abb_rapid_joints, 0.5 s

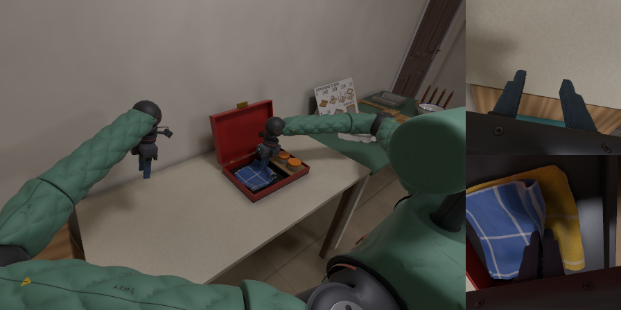R joints 84 51 -85 118 -89 81 -114, 681 -153 849, 0 21 -98, 0 -98 -21, 3. L joints 109 55 -99 106 93 -104 -42, 746 353 1014, 0 24 -97, -100 2 0, 42. Torso joints 524. Base. Camera 57 457 1531, 67 -47 -58, -57 -82 1
T_ROB_R: MoveAbsJ [84.0,51.0,-84.5,117.7,-88.6,80.9,-114.1], vmax, fine, tool0;
T_ROB_R: g_MoveTo 2.7;
T_ROB_L: MoveAbsJ [109.4,55.1,-98.7,106.3,93.0,-104.3,-41.6], vmax, fine, tool0;
T_ROB_L: g_MoveTo 42.0;
Set_torso [524.2];
Set_base [0.0,0.0,0.0];

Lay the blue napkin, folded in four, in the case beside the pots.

T_ROB_R: MoveAbsJ [83.1,52.7,-84.6,117.7,-89.1,80.5,-115.8], vmax, fine, tool0;
T_ROB_R: g_MoveTo 0.0;
